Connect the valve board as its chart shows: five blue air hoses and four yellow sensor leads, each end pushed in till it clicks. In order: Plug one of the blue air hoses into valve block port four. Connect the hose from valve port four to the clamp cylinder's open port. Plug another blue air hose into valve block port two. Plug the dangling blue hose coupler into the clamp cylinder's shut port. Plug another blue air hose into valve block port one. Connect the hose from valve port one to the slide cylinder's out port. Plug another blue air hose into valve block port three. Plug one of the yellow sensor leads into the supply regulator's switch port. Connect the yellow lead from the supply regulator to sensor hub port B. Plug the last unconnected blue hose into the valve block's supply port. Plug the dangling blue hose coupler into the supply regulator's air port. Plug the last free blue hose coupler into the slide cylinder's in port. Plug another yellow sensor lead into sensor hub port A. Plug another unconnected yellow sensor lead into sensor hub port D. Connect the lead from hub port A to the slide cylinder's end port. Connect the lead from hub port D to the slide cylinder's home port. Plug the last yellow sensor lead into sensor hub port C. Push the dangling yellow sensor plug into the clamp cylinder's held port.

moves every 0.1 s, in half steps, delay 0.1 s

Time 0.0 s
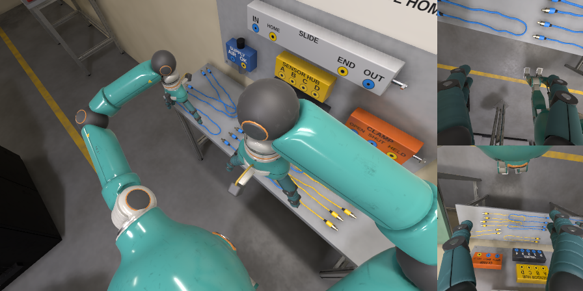C560 R509614293500600500421500561126t500425646i512574647m488574647e562593256 L447672387500600499579499439126t500575645i512426647m488426647e382639361

hold
R499494499 L500494500
R497482497e497482497 L500480500e501492501
R497464497501500499500e494464492 L499462499501500499500e501478501
R498450496e491454489 L499448499e503470500
R498446496501500499500e490454491 L500444497501500499500e507470501
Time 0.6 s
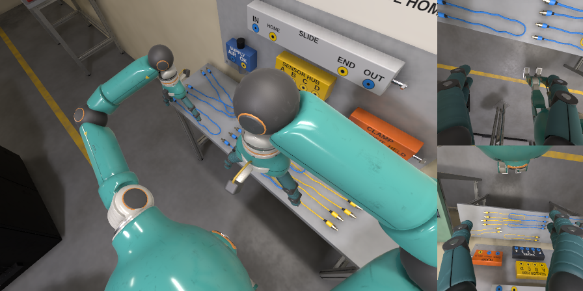C560 R508607292501600501421500562126t500425646i512574647m488574647e560586254 L447664387501600500579499439126t500575645i512426647m488426647e382635361

R497448497e491452489 L500446500e506464500
R497452497501500499500e492452488 L500452500e504458496
R499456499e492454488 L499456499501500501500e503456494
R499458499e491456486 L499454499e502456491
R501462499e491460486 L500460500e502460491
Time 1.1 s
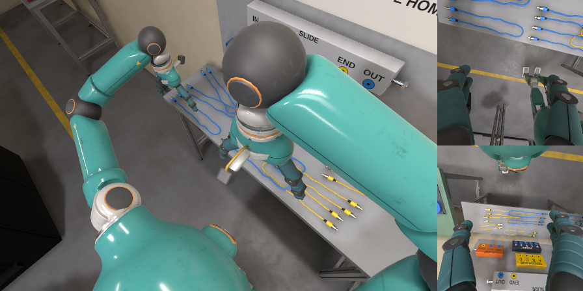C560 R507593291501600502421500561126t500425646i512574647m488574647e558573251 L447650386501600501579500439126t500575645i512426647m488426647e383624360

R501462501e491462483 L501464501e504464490
R503466503e488462481 L501470501e505464488
R505482507499500501500e491470481 L501486501497500500500e506472487
R509502511496500504500e498492493 L503506503496500502500e508490494
R508506510 L502510504
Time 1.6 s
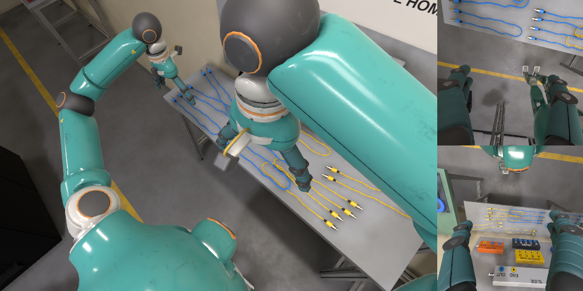C560 R508586292500600501421499561126t500425646i512574647m488574647e555565247 L447644387501600500579499439126t500575645i512426647m488426647e385616357

hold
hold
hold
R512512487501500499500e515498478 L500496497500500500500
R530532482e531500458
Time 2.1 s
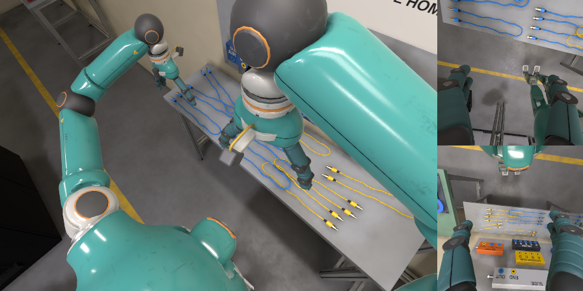C560 R510589292500600500421500561126t500425646i512574647m488574647e557566246 L447645387501600499579499439126t500575645i512426647m488426647e385617357

R550548472503500497500e541500437
R561556463e551512430
R565564459503500497500 L499496499
R567570459503500497500
R568566461
